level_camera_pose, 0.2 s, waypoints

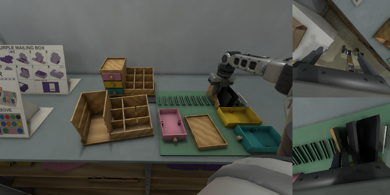R 393 435 534, 1 100 1, 100 -1 0, 4. L -473 184 62, 0 100 0, 87 0 50, 110. Base. Head -30 41. Camera 1342, 0 66 75, 100 0 0
R598609383501600501600499500004 L382546265500600500587500550110 B500500500 E500500

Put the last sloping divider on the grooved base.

R598602383501600501600499500000
